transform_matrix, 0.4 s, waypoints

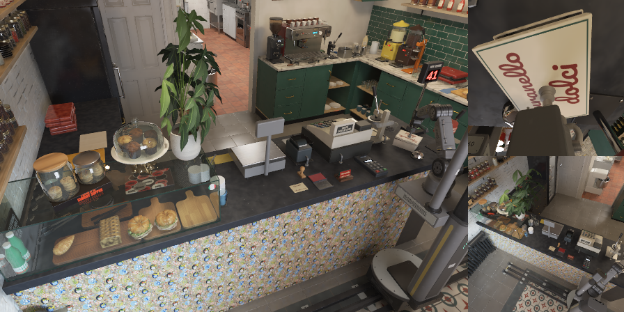R 563 -252 84, 9 -3 -100, 48 -88 7, 0. Base. Camera -896 1608 1256, 78 -25 -57, -30 -95 0
matrix: 0.874 0.477 0.087 0.563 0.481 -0.876 -0.033 -0.252 0.060 0.071 -0.996 0.084; gripper: 0.000
base: 0.000 0.000 0.000

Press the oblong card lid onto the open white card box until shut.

matrix: 0.875 0.477 0.085 0.575 0.481 -0.876 -0.034 -0.258 0.058 0.071 -0.996 0.072
base: 0.000 -0.001 0.000
